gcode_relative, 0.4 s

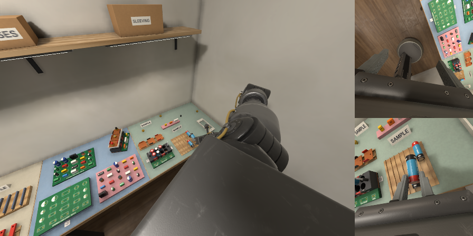R 314 -559 93, 67 -19 -72, -46 -87 -19, 25. L 420 290 559, 0 0 -100, 50 -87 0, 110. Base. Head -52 44. Camera 100 -65 807, 44 -57 -69, -79 -61 0

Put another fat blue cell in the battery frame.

T1 G91 G1 X33.1 Y50.7 Z46.2 A27.5 B0.1 C-20.4 S0.0
